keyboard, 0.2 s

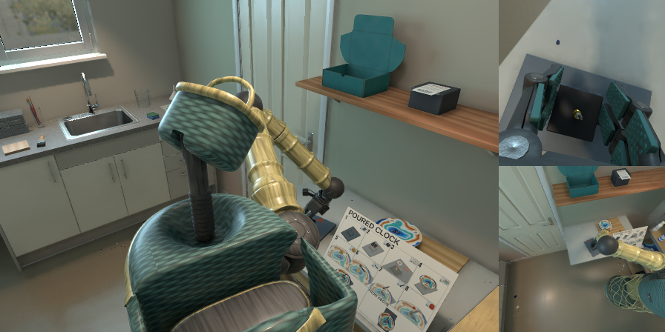R 209 962 1251, -41 85 33, 65 2 76, 54. Base. Camera 1060, -2 49 87, 100 4 0

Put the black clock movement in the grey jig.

> d1 f11 w1 x4
